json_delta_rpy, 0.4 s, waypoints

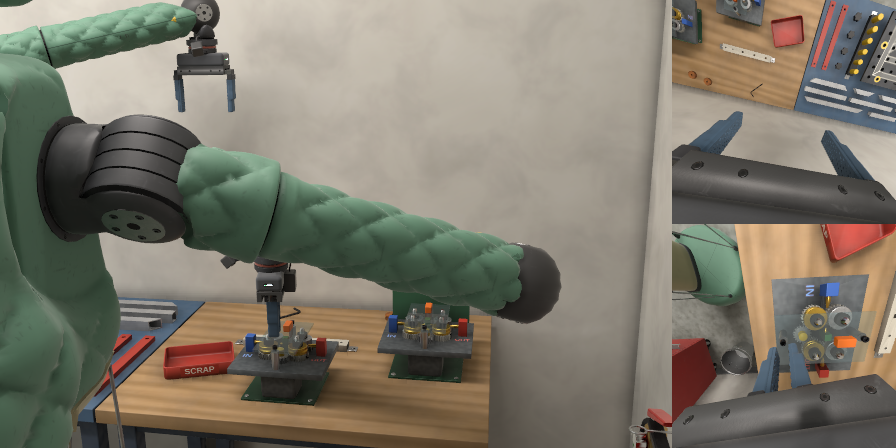R 534 -264 157, 0 0 -100, 99 17 0, 15. L 899 -17 540, 0 0 -100, 0 100 0, 110. Base. Camera -766 -657 718, 95 19 -26, 19 -98 -3

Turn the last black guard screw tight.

{"right": {"position": {"x": -0.7, "y": 0.6, "z": 71.1}, "rotation": {"roll": -0.3, "pitch": -0.2, "yaw": 0.0}, "grip": 0.64}, "left": {"position": {"x": 0.4, "y": -0.2, "z": -0.8}}, "base": {"forward": 0.0, "left": 0.1, "turn_left": 0.0}}
